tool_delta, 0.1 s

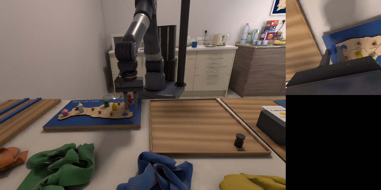R -61 282 535, 1 100 0, -100 1 0, 24. Base. Camera 1170, -2 40 92, 100 4 0

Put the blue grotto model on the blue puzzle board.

R477529505499500500476 B500500500
